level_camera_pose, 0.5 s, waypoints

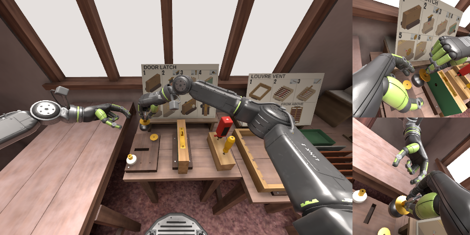R -136 358 377, -32 95 0, -95 -31 6, 0, tips 14 39 124, 17 56 125, 6 45 63, -10 43 56, -22 41 51. L -222 349 349, 83 52 -18, -14 -12 -98, 58, tips 15 -10 124, 24 -83 125, 7 -84 126, -10 -40 66, -21 -39 59. Base. Head 0 43. Camera 593, 0 69 72, 100 0 0
R466589344468595500405469506000t500500500i500500500m500500500r500500500l500500500 L444587337583552482486488402058t500500500i500500500m500500500r500500500l500500500 B500500500 E500500

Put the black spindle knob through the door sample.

R481583340446584497416446500000t507520492i503478489 L459594344585530457463477410058r500500499
